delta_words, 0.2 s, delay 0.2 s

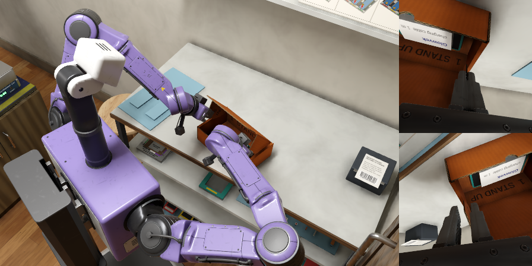R 147 991 748, 41 79 45, -59 -15 79, 20. L 32 1003 921, 49 75 43, -71 5 71, 2. Base. Camera 1131, 0 77 64, 100 0 0

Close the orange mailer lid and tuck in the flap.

R right 16 up 10 near 18 tipaway 5 cw 1 tipleft 19 L right 1 down 1 away 1 tipaway 0 open 1 B500500500
